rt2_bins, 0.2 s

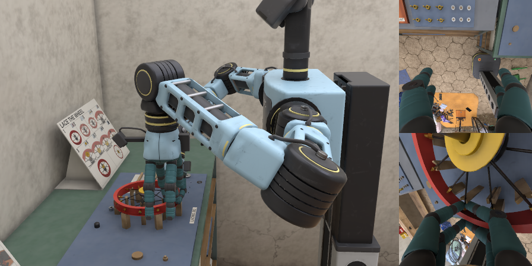R 395 -136 87, 2 55 -84, -27 -80 -53, 0, tips 19 -8 130, 19 7 130, -19 5 129, -19 -5 129. L 331 340 334, 0 0 -100, 0 -100 0, 112, tips 19 66 131, 19 -66 131, -19 -66 131, -19 66 131. Base. Camera 202 1058 683, 8 -95 -30, -100 -8 -2

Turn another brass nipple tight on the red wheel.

0 128 128 128 128 128 128 255 128 118 133 127 145 138 128 141 136 128 114 136 128 128 128 128 128 128 0 128 128 128 128 128 128 128 128 128 128 128 128 128 128 128
